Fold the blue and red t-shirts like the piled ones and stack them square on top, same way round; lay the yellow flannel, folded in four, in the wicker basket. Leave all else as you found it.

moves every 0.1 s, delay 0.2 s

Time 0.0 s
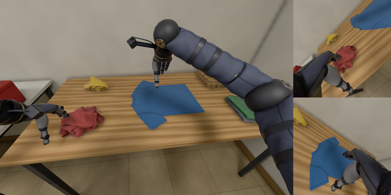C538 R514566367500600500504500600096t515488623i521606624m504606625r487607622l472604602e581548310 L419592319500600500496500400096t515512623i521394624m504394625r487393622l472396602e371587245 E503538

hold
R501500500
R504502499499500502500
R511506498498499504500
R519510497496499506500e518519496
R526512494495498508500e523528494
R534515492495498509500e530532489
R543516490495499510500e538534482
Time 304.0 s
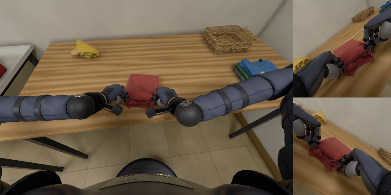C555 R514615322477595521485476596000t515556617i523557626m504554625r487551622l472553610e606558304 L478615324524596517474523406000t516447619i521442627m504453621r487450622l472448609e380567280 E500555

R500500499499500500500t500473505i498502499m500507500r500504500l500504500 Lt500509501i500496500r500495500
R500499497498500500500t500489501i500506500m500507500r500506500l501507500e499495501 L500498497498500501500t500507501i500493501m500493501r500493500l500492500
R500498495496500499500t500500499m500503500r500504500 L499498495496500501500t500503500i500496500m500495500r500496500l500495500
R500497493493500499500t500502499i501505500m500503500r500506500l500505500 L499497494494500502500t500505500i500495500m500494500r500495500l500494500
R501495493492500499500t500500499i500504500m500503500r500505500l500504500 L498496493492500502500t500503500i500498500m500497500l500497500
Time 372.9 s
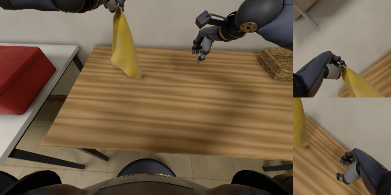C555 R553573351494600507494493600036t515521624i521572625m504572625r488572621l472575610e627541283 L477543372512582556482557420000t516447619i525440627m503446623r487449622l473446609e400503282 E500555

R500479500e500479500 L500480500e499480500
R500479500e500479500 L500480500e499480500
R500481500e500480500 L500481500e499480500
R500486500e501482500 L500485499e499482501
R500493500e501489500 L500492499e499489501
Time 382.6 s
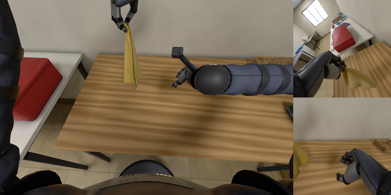C555 R534592334462588528555496584039t514520624i521574625m504574625r488575621l473577610e618554294 L486549360493599508599506511000t515447619i524441626m503444624r487449622l473446609e461502300 E500555

R493502497501503502500 L501501499499486493500e507501499
R492502497500503502500 L501502499500486493500
R492501497500503502500 L502502498500486493500e503502500
R492501497500503502500 L501502498500486493500
R493501497500503502500 L502501499500487494500e502501500
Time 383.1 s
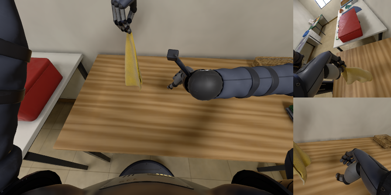C555 R530594333460586531560498580039t514520624i521574625m504574625r488575621l473577610e614555299 L487550359504600507593494536000t515447619i524441626m503444624r487449622l473446609e464502299 E500555

R494501498501503502500 L501501499500489495500
R496500499 L501501499500493496500
R498500499 L500500499499496497500
R499500500
L500500500500500500500
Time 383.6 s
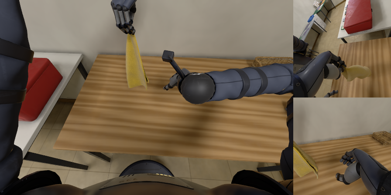C555 R527594332459585534563500577039t514520624i521574625m504574625r488575621l473577610e610557302 L488551358512599509582485555000t515447619i524441626m503444625r487449622l473446609e464502300 E500555

hold
hold
hold
hold
hold
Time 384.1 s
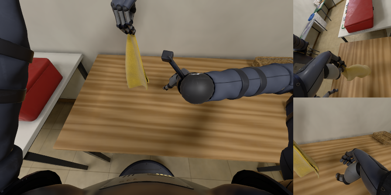C555 R527594332459585534563500577039t514520624i521574625m504574625r488575621l473577610e609557302 L488551358513599509582484556000t515447619i524441626m503444625r487449622l473446609e464503300 E500555

hold
hold
hold
hold
hold
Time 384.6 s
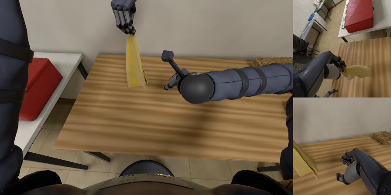C555 R527594332459585534563500577039t514520624i521574625m504574625r488575621l473577610e609557302 L488551358513599509582484556000t515447619i524441626m503444625r487449622l473446609e464503300 E500555

hold
hold
hold
hold
hold
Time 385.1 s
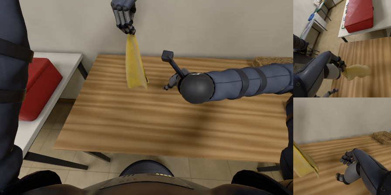C555 R527594332459585534563500577039t514520624i521574625m504574625r488575621l473577610e609557302 L488551358513599509582484556000t515447619i524441626m503444625r487449622l473446609e464503300 E500555

hold
hold
hold
hold
hold
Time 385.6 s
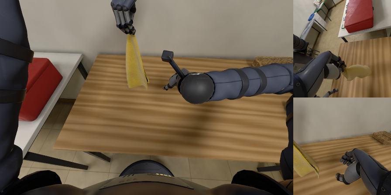C555 R527594332459585534563500577039t514520624i521574625m504574625r488575621l473577610e609557302 L488551358513599509582484556000t515447619i524441626m503444625r487449622l473446609e464503300 E500555

hold
hold
hold
hold
hold
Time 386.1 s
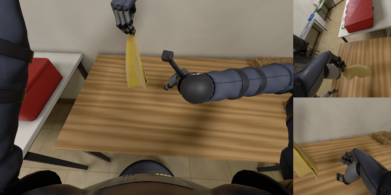C555 R527594332459585534563500577039t514520624i521574625m504574625r488575621l473577610e609557302 L488551358513599509582484556000t515447619i524441626m503444625r487449622l473446609e464503300 E500555

hold
hold
hold
hold
hold
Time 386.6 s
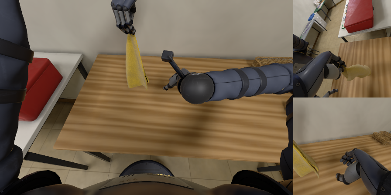C555 R527594332459585534563500577039t514520624i521574625m504574625r488575621l473577610e609557302 L488551358513599509582484556000t515447619i524441626m503444625r487449622l473446609e464503300 E500555

R494500498500502501500t501500500i500499500m500499500r500499500
R487501496501505502500t501504500r500497500l500497500
R480503496502507503500t500502500i500497500m500497500l500498500
R476504497502508503500t500507499i500497500m500498500r500496500l500496500
R476505500503509503500t500501500m500497500l500498500e463507519
R477507503503508503500t501507499i500497500r500497500l500497500e465506515
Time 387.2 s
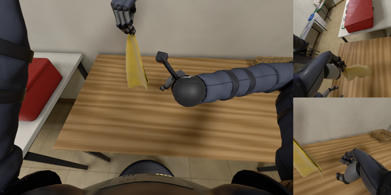C555 R522595331459583538568500573035t515522624i521573625m504573625r488573621l473575610e602559307 L488551358513599509582484556000t515447619i524441626m503444625r487449622l473446609e464503300 E500555

R478509506504508503500t502518495i500491498m500495498e469503513
R480510507504507503500t500502500i500499500m500499500e470499510
R485508507503506502500t500505499i500496499m500497499e477498507
R489506506502504502500t499489503i500503501m500500501e485500504
R495504503m500500501
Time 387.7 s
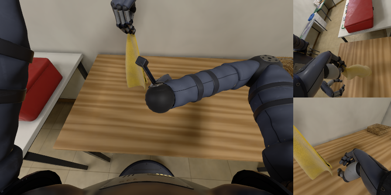C555 R510598333461578549578500562016t516536621i521565624m504568624r488569621l473571610e584561315 L488551358513599509582484556000t515447619i524441626m503444625r487449622l473446609e464503300 E500555

R499501501
hold
hold
hold
hold
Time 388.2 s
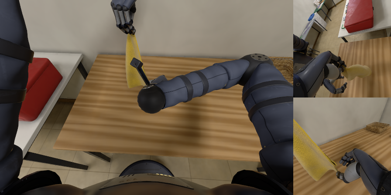C555 R507600335461577551580501559028t515525624i521568625m504568625r488569621l473571610e580562316 L488551358513599509582484556000t515447619i524441626m503444625r487449622l473446609e464503300 E500555

hold
hold
hold
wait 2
R500503500t500501500l500499500
R499507500i500501500r500498500l500498500
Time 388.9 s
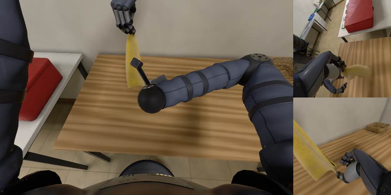C555 R507600335461577551580501560028t515525624i521568625m504568625r488569621l473571610e580562316 L488551358513599509582484556000t515447619i524441626m503444625r487449622l473446609e464503300 E500555

R498510501t500506499i500498500m500498499
R497510502t500502500i500498500m500498500
R497510502501500499500t500507498i500497499m500498499
R497509503t500498500i500501500m500501500
R496508504i500500501m499500500
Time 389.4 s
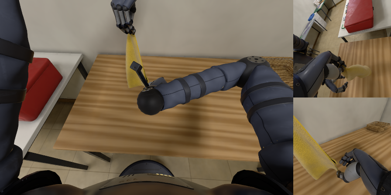C555 R506604335461577551580501559023t515529624i521567625m504567625r488567621l473570610e580564315 L488551358513599509582484556000t515447619i524441626m503444625r487449622l473446609e464503300 E500555

R496507505m500500501
R496506507e498499501
R496504509t500500501
R496503508
R497502506
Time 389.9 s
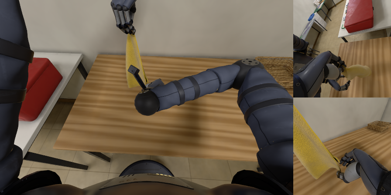C555 R504608338462577552580500559024t515527624i521566626m504567626r488567621l473570610e578565316 L488551358513599509582484556000t515447619i524441626m503444625r487449622l473446609e464503300 E500555

hold
hold
Rt500501500i500498500m500499500r500497500l500496500
Rt500507498i500495499m500498499
Rt500504500m500496500
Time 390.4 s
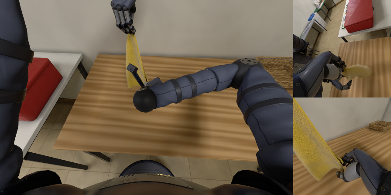C555 R503609340462577552580499559024t515528625i521566626m504566626r488567621l473569610e577565316 L488551358513599509582484556000t515447619i524441626m503444625r487449622l473446609e464503300 E500555

Rt500506499i500496499m500498500r500496500l500496500
Rt502518494i500490497m500495498
Rt500503499i500499500m500498499
Rt501513495i500494498m500495498r500495500l500496500
Rt502520491i499489496m500494498l500496500
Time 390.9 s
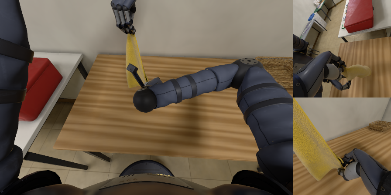C555 R503609340462577552580500559004t516540622i521557624m504561624r488561621l472563610e577565316 L488551358513599509582484556000t515447619i524441626m503444625r487449622l473446609e464503300 E500555

Rt503524488i499486494m500493497
Rt504528485i499483493m500493498r500498500l500498500
Rt505528484i499481492m500493498r500498500l500498500
Rt505528484
Rt505528484i498479491m501492497r500498500l500498500
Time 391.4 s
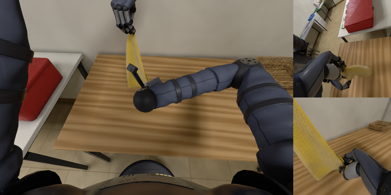C555 R503609340462577552580500559000t515544621i521559625m504557623r488556621l472559610e577565316 L488551358513599509582484556000t515447619i524441626m503444625r487449622l473446609e464503300 E500555

Rt505529484i499478491r500498500l500498500
hold
Ri504477491m500492497r500498500l500498500
Rt506530483i502476490m500491496
Rm500490496
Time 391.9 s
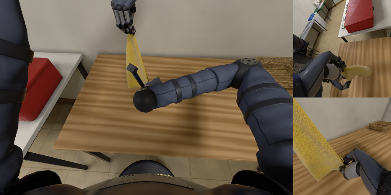C555 R503609340462577552580499559000t514545621i518560625m505556624r488554621l472556610e577565316 L488551358513599509582484556000t515447619i524441626m503444625r487449622l473446609e464503300 E500555

Rr500499500l500499500
Rt507530482i503475490
hold
Rt507531482r500499500l501499500
Ri502475489m501490496
hold
Rt506532481m501490495r500499500l500499499
Ri496476489m501489495
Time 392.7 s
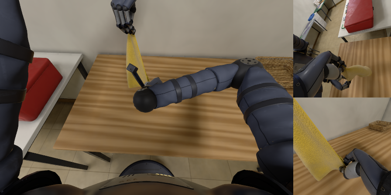C555 R503609340462577552580499559000t514544621i519559626m504555624r488551622l473553610e577565316 L488551358513599509582484556000t515447619i524441626m503444625r487449622l473446609e464503300 E500555

Rt506530482i495478490r500499500l500499500
hold
Rr500499500l500499500
Rt506531481i496478489m501489495
hold
R502499500499499499500 L499500499
R505497500498498498500 L497501498501500499500
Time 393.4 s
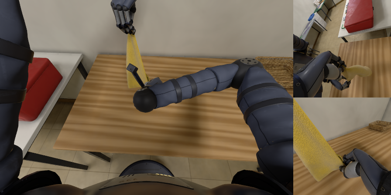C555 R503609340462577552580500559000t514546621i523555626m503555625r488550622l473551609e577565316 L488551358513599509582484556000t515447619i524441626m503444625r487449622l473446609e464503300 E500555

R510495501497496496500 L494502498502500498500
R514493501496494493500 L491503497502500497500e480492498
R515492501496493492500 L490504496502501497500e476492498
R515491501496493492500i497477489 L490505496502501497500e476493498
R515490501496493492500 L490505496502501497500e478494497
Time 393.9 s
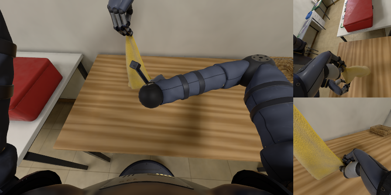C555 R508607341465582545576496565000t513547621i523555626m503554625r488549622l473551609e582562315 L486552357516598511581480555000t515447619i524441626m503444625r487449622l473446609e459500299 E500555

R515490501495493492500 L491505496502501496500e478496497
R514489502495493492500 L492505495502502496500e478497497
R513489502496493492500 L491506495502502497500e478498498
R512489501496493492500 L491506495502501497500e478499499
R511488501495493492500 L492506495502501497500e479500499
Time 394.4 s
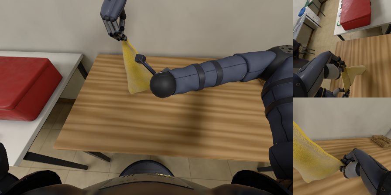C555 R516602341472590534566492575000t513547621i521556626m503554625r488549622l473551609e591554313 L481555355523596515581473551000t515447619i524441626m503444625r487449622l473446609e447497297 E500555

R510487502495494492500 L493507495501502496500e481500498
R510488503496494492500 L493507494501502497500e483500497
R509487503496494492500 L494507494502502497500
R508486502495493492500 L494507495502502497500
R507486502495493492500 L494506494501502496500
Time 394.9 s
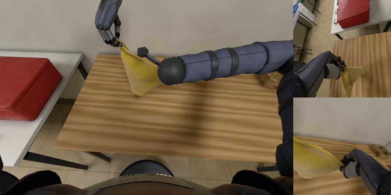C555 R522596342483596524555489583000t513547621i521556626m503554625r488549622l473551609e596546310 L477559353529594517581467548000t515446619i524441626m503444625r487449622l473446609e436497296 E500555

R507486502496494492500e504484496 L494507494501502496500
R507485502496494492500 L494508494502502497500
R507484502495493492500 L494508494502502497500
R507483503495493492500 L494508494501503497500
R506482503496493493500 L495509494501503497500
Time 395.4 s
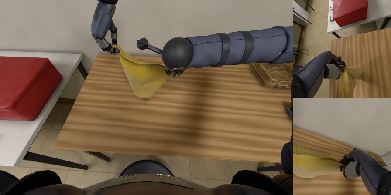C555 R527588343495599514542489590000t513547621i521556626m503554625r488549622l473551609e599538308 L475563350535592519581460543000t515446619i524441626m503444625r487449622l473446609e427497294 E500555

R505482502496493492500 L495510493501503497500
R504482502496493492500 L495509493502503497500
R504481502495493492500 L495509493502503496500
R504480503495493492500 L496510493501503496500
R503482503496494493500e497486497 L496509494501503497500
